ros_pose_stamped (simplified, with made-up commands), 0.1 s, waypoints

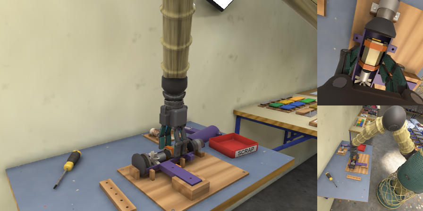R 602 -498 57, 1 -1 -100, -88 47 -1, 66. Base. Camera 344 240 411, 38 -89 -25, -92 -39 1
pose: {position: {x: 0.6023, y: -0.4981, z: 0.0566}, orientation: {x: -0.514, y: 0.858, z: -0.004, w: 0.001}}
gripper: {position: 0.0664}
base: {forward: 0.0000, left: 0.0000, turn_left: 0.000}

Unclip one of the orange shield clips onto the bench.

pose: {position: {x: 0.6015, y: -0.4985, z: 0.0542}, orientation: {x: -0.512, y: 0.859, z: -0.007, w: 0.000}}
base: {forward: 0.0000, left: 0.0000, turn_left: -0.001}
